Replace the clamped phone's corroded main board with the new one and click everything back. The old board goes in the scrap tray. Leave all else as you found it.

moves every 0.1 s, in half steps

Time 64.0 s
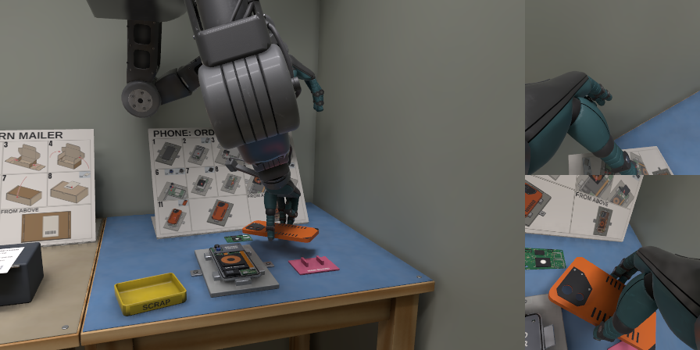C512 R511579477500600500539500592074t514504625i523593627m506593625r490543556e498503367 L523513524499600500404499470096t515512623i521394624m504394625r487393622e421505527

R539514537502466501500t501514500i500495500m500489499
R534528532499476502500
R527542527
R518546516
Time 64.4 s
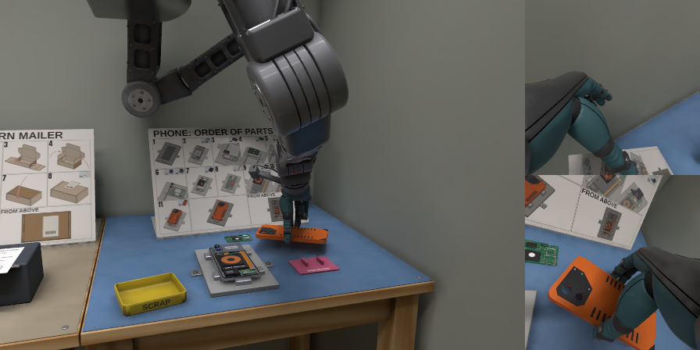C512 R518585484500600500522500598074t515503625i523593626m506592625r490543556e509500377 L524513524499600500404499470096t515512623i521394624m504394625r487393622e420505527

R506540506502500501500
R500526500
R498512499
R500504500
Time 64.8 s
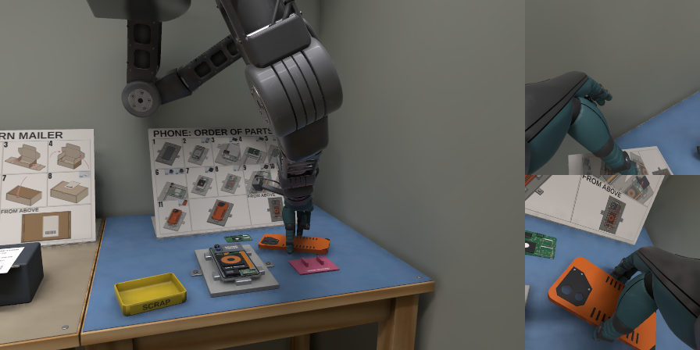C512 R519590485500600501522499598074t515503625i523592626m506591625r490543556e509501380 L524513524499600499404499471096t515512623i521394624m504394625r487393622e420505527

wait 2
Rt499508500i500499500m500496500
Rt500501500i500501500m500500501
Rt500498500i500502500m500502500
R499504497498500499500t500496500i500504500m500505500
Ri500502500
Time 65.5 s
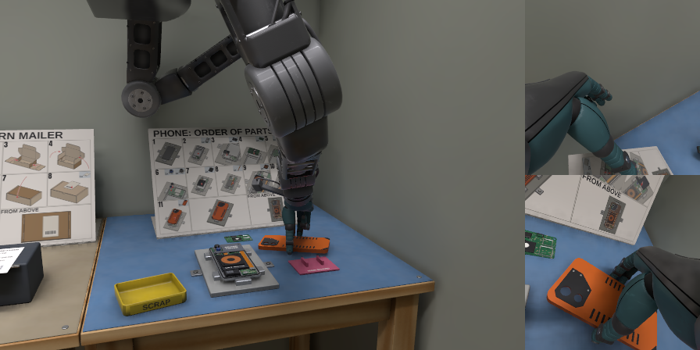C512 R519590485500600501522499598079t515499625i523595626m506592625r490543556e508501380 L524513524499600499404499470096t515512623i521394624m504394625r487393622e420505527

hold
Rm500505500
Rm500506500
Rt500500501m500506501
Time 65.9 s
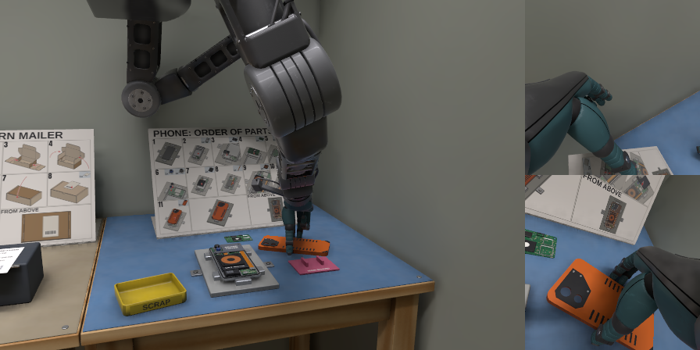C512 R519590484500600501522499598082t515497625i523595626m506595624r490543556e508501380 L524513524499600499404499470096t515512623i521394624m504394625r487393622e420505527

R500502500m500505501
Rm500505501
hold
R498494499
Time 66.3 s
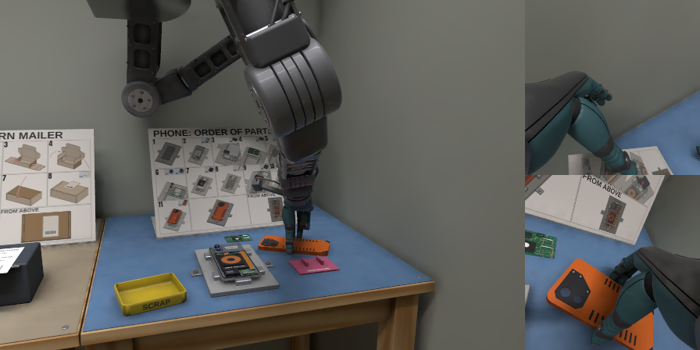C512 R519590485500600500522500598083t515498626i523595626m506596625r490543556e508501380 L524513524499600499404499470096t515512623i521394624m504394625r487393622e420505527

R498480499
R493462496500498500500t500500499m500503500r500499502
R481450488500494500500t500498499i500502500m500501500r500499505
R461452477500486500500m500499500r500497506
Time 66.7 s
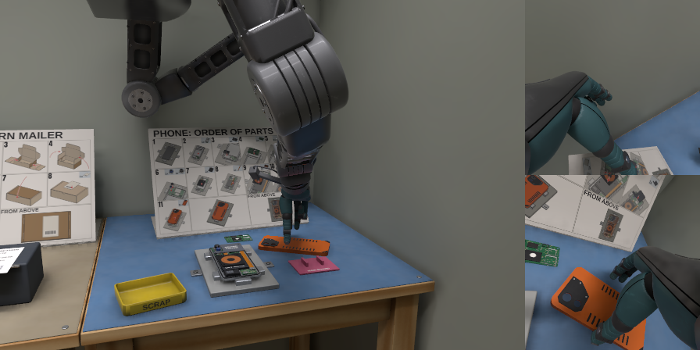C512 R516582483500600500519500598086t515497625i523597626m506600625r490542559e509500376 L524513524499600499404499471096t515512623i521394624m504394625r487393622e421505527

R439468466497476501500t500497499i500503499r500498507
R425484458497468501500r500499505
R417494456499464502500r500500504
R416498455500464500500e517484472
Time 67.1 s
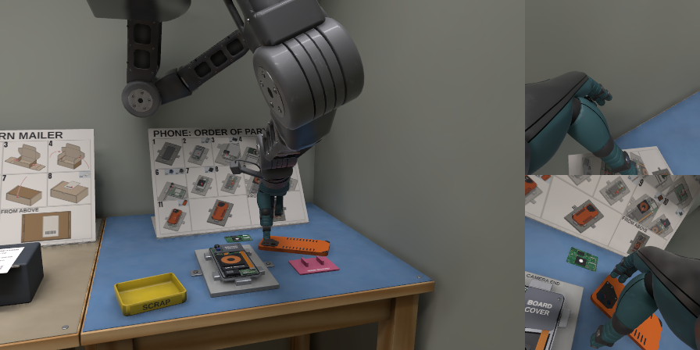C512 R501579474500600499497501600089t515495624i523599625m506599625r490540565e512497368 L523513524499600499404499471096t515512623i521394624m504394625r487393622e420505527

R416500455498464499500
R421500457497466501500
R430500462497470501500
R450502472500478500500
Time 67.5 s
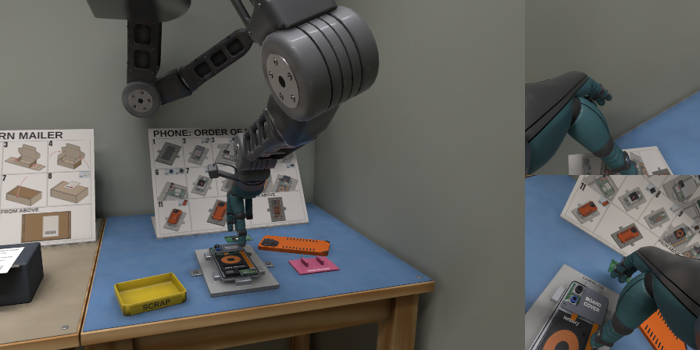C512 R485579466501600498474502597089t515495624i523599625m506599625r490540566e514495364 L524513524499600499404499471096t515512623i521394624m504394625r487393622e421505527

R467506484
R484506491499496502500
hold
hold
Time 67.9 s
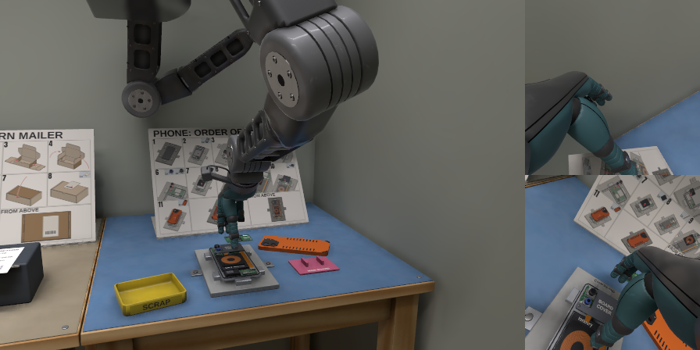C512 R482580464500600498471502596089t515495624i523599625m506599625r490540566e514495363 L524513524499600499404499470096t515512623i521394624m504394625r487393622e421505527

hold
hold
Rm500499500
Rt500498500i498502500m500486498
Rt500496499i495505499m499459483
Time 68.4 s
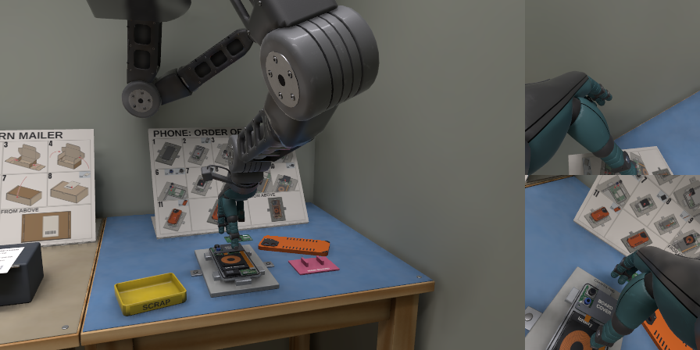C512 R482580464500600498471502596086t515494624i522600625m506590624r490540566e514495363 L524513524499600499404499471096t515512623i521394624m504394625r487393622e421505527

Rt500494499i493506499m500449461
Rt500495499i494504499m501463455
Rm501485467
hold
